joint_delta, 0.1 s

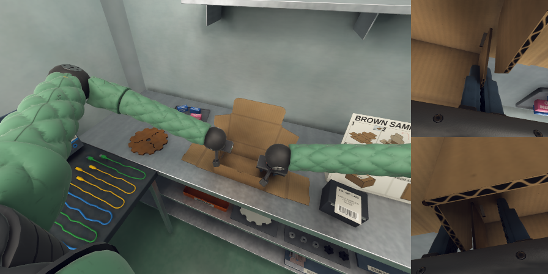R joints 86 38 -114 122 47 -73 100, 657 -87 23, 40 -2 -91, 6 100 0, 46. L joints 88 45 -114 124 33 -67 94, 702 133 56, 60 -5 -80, 8 100 0, 2. Torso joints 663. Base. Camera 141 28 657, 69 24 -69, 33 -95 0

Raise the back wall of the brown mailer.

R496498497502482496509460 L495501500502482499507498 B500500500
